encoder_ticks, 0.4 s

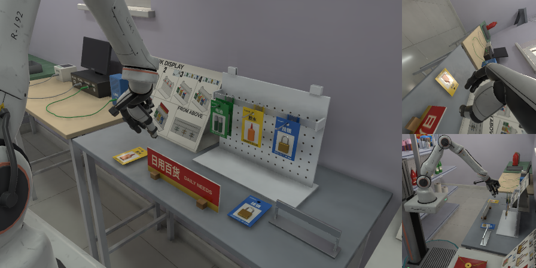R joints -24 29 110 -86 -21 38, 638 321 116, 43 -7 -90, 17 99 0, 51, tips 21 31 176, 33 102 178, 9 103 178, -14 57 94, -30 55 84. Torso joints 561. Base. Camera -4 -363 542, 73 53 -43, 59 -81 1
1780,2374,3297,1068,1806,2484,51,21,31,176,33,102,178,9,103,178,-14,57,94,-30,55,84,561,0,0,2048

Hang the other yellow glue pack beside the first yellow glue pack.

1757,2470,3168,806,1677,2934,51,21,30,176,33,103,178,9,103,178,-14,57,94,-30,55,84,561,0,0,2048
